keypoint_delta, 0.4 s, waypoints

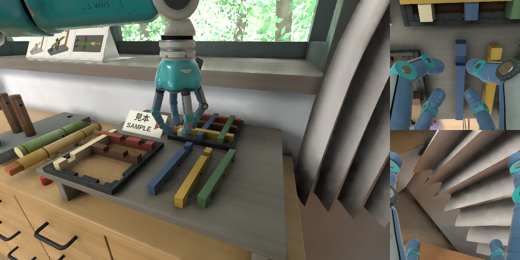R 344 137 200, 5 59 80, 99 4 -9, 126, tips 0 -73 123, 72 0 123, 0 72 123, -72 0 123. L -29 156 343, 0 100 1, 93 -1 37, 36, tips 0 25 123, 24 0 123, 0 -25 123, -24 0 123. Base. Camera 316, 0 44 90, 100 0 0

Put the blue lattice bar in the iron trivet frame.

R500500500t500500500i500500500m500500500r500500500 L507500498506500501497501498m500500500r500500500 B500500500
